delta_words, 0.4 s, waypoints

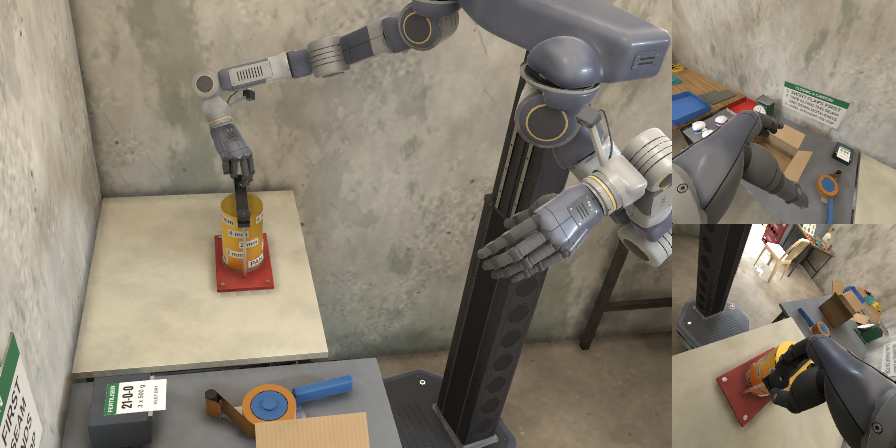R -181 918 1429, 0 100 0, 63 0 -78, 25, tips 15 25 125, 24 66 126, 6 66 126, -10 40 66, -21 40 59. L 276 580 778, -65 71 27, 49 11 87, 96, tips 15 12 123, 21 -106 124, 4 -106 125, -13 -107 122, -28 -104 102. Base. Camera 1132, 4 59 81, 100 -7 0

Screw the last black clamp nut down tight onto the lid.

R down 1 away 1 cw 33 close 17t502521493i498487496m499490496r500500497l500500498 L near 1t500500500 B500500500
